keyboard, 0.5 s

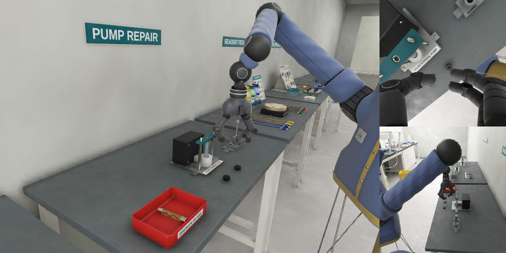R 181 354 908, 0 100 0, 98 0 18, 27, tips 0 -25 157, 15 24 159, -15 24 159. Camera 1289, 1 31 95, 100 -4 0

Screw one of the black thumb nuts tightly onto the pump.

> d17 f73 s3 q8 z3 thumb 0 -4 2 index 0 4 1 middle 0 4 1
